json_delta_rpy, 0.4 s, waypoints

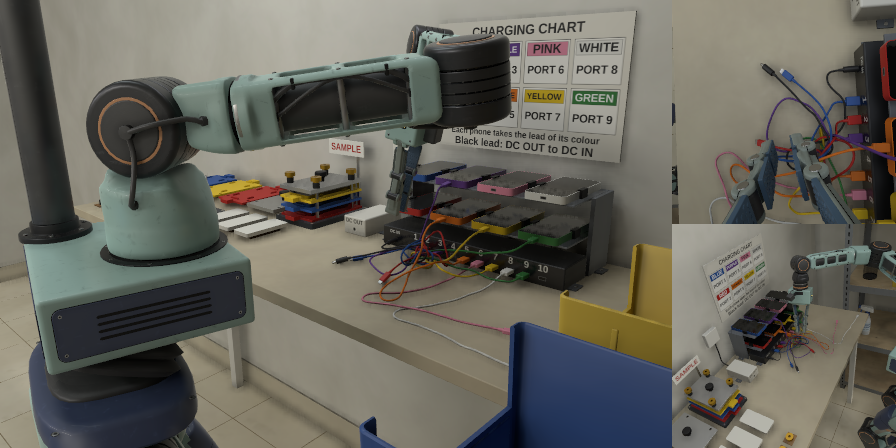R 496 166 146, -9 21 -97, 90 44 1, 18. Base. Camera -117 -689 417, 47 84 -28, 87 -50 -3

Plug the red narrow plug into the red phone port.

{"arm": {"position": {"x": -23.4, "y": -9.4, "z": -36.1}, "rotation": {"roll": -3.8, "pitch": -1.6, "yaw": 33.5}}, "base": {"forward": -0.4, "left": 0.3, "turn_left": 0.0}}
